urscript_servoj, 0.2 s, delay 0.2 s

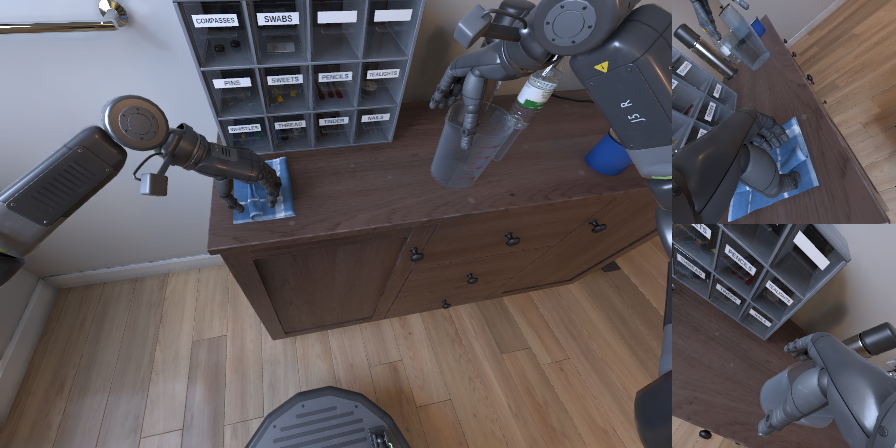R joints 85 57 -45 108 -115 95 -141, 540 -300 165, 0 0 -100, 100 0 0, 96, tips 15 -12 123, 21 106 124, 4 106 125, -13 107 122, -28 104 102. L joints 78 34 -62 90 96 -71 -37, 532 58 22, 0 -9 -100, -9 99 -9, 44, tips 15 -17 124, 21 -76 126, 4 -76 125, -12 -77 122, -27 -79 109. Torso joints 168. Camera 166 -17 437, 57 -14 -81, -19 -98 4
servoj([1.4793, 0.9994, -0.7850, 1.8929, -2.0103, 1.6623, -2.4572]) # right
rq_move(0) # right
set_thumb([0.015, -0.012, 0.123]) # right
set_index([0.021, 0.106, 0.124]) # right
set_middle([0.004, 0.106, 0.125]) # right
set_ring([-0.013, 0.107, 0.122]) # right
set_little([-0.028, 0.104, 0.102]) # right
servoj([1.3676, 0.5857, -1.0772, 1.5627, 1.6704, -1.2307, -0.6504]) # left
rq_move(138) # left
set_thumb([0.015, -0.017, 0.124]) # left
set_index([0.021, -0.076, 0.126]) # left
set_middle([0.004, -0.076, 0.125]) # left
set_ring([-0.012, -0.077, 0.122]) # left
set_little([-0.027, -0.079, 0.109]) # left
set_torso([0.168])

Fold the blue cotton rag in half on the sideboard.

servoj([1.4792, 0.9983, -0.7855, 1.8916, -2.0112, 1.6619, -2.4578]) # right
servoj([1.3507, 0.6089, -1.0799, 1.6039, 1.6533, -1.2156, -0.6243]) # left
rq_move(170) # left
set_thumb([0.015, -0.022, 0.124]) # left
set_index([0.021, -0.068, 0.126]) # left
set_middle([0.004, -0.070, 0.125]) # left
set_ring([-0.012, -0.070, 0.122]) # left
set_little([-0.028, -0.072, 0.109]) # left
